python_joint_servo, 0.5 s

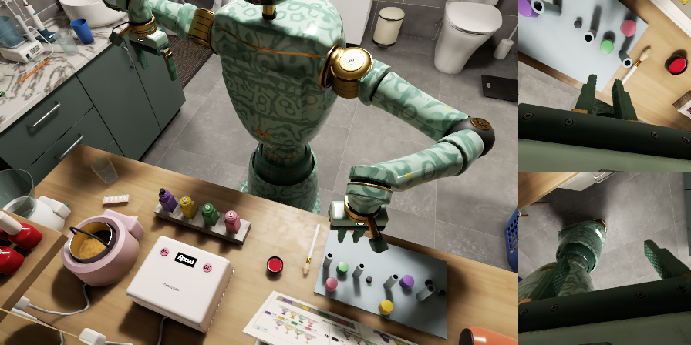R joints 148 74 -98 140 -99 129 -157, 289 -281 284, 0 0 -100, 0 -100 0, 110. L joints 78 80 -61 115 129 -119 -75, 423 412 139, 1 0 -100, 51 -86 0, 24. Torso joints 252. Base. Camera 792 431 805, -50 -36 -79, -54 84 -4
right.servo_j([2.585, 1.291, -1.706, 2.452, -1.731, 2.258, -2.732])
right.gripper.move(0.110)
left.servo_j([1.366, 1.404, -1.065, 2.010, 2.258, -2.085, -1.311])
left.gripper.move(0.024)
torso.move(0.252)
base.move(0.000, 0.000, 0.000)

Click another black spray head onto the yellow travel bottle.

right.servo_j([2.585, 1.289, -1.707, 2.452, -1.732, 2.258, -2.731])
left.servo_j([1.265, 1.663, -1.056, 1.746, 2.228, -1.917, -1.819])
